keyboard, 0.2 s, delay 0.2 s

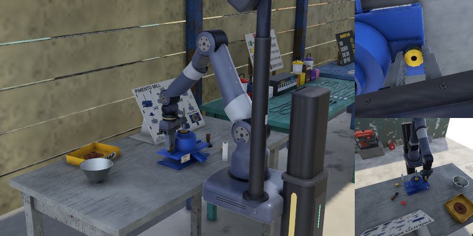R -35 723 1937, 0 100 0, -49 0 -87, 27. Base. Camera 817, 0 29 96, 100 1 0

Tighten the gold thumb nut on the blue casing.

> w1 z15
